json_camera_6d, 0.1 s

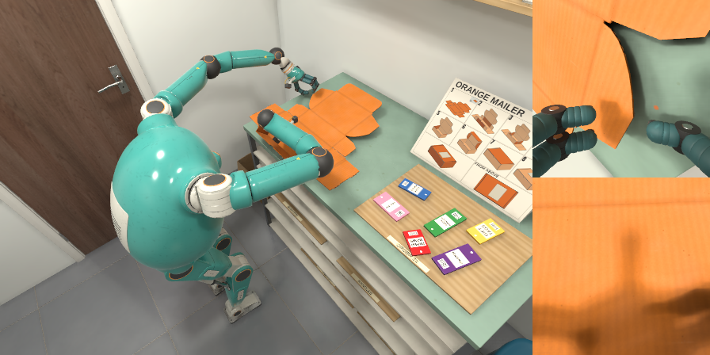R 127 -139 1396, 53 32 79, 55 57 -61, 126, tips 0 -101 126, 12 103 128, -12 104 127. L 213 -396 1537, 72 58 38, -49 4 87, 40, tips 0 29 129, 12 -28 130, -12 -28 131. Base. Camera 979, -12 -65 -75
{"right": {"position": [0.127, -0.139, 1.396], "rotation": [0.642, -0.757, -0.125, 0.555, 0.571, -0.606], "gripper": 0.126, "thumb": [0.000, -0.101, 0.126], "index": [0.012, 0.103, 0.128], "middle": [-0.012, 0.104, 0.127]}, "left": {"position": [0.213, -0.396, 1.537], "rotation": [-0.489, 0.815, -0.310, -0.492, 0.036, 0.870], "gripper": 0.040, "thumb": [0.000, 0.029, 0.129], "index": [0.012, -0.028, 0.130], "middle": [-0.012, -0.028, 0.131]}, "base": [0.000, 0.000, 0.000]}

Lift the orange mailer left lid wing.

{"right": {"position": [0.128, -0.129, 1.407], "rotation": [0.653, -0.747, -0.126, 0.556, 0.585, -0.590], "gripper": 0.126, "thumb": [0.000, -0.102, 0.125], "index": [0.012, 0.102, 0.128], "middle": [-0.012, 0.100, 0.130]}, "left": {"position": [0.235, -0.400, 1.545], "rotation": [-0.413, 0.814, -0.409, -0.585, 0.108, 0.804], "gripper": 0.041, "thumb": [0.000, 0.029, 0.130], "index": [0.012, -0.028, 0.130], "middle": [-0.012, -0.028, 0.131]}, "base": [0.000, 0.000, 0.000]}
